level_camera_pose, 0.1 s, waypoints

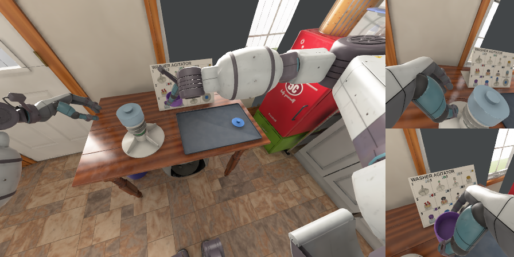R -90 398 523, -52 83 23, 40 0 92, 49, tips 21 9 153, 21 103 152, 9 55 79. L -434 401 411, 67 71 21, 31 0 -95, 40, tips 21 -28 153, 30 -88 154, 6 -88 154. Base. Head -17 51. Camera 1402, 0 78 63, 100 0 0
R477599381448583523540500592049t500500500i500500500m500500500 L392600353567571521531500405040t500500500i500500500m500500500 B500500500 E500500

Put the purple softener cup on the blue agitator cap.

R444587367448582523542501591035t501512500i501489500 L391600353567571522531500405041 E505500
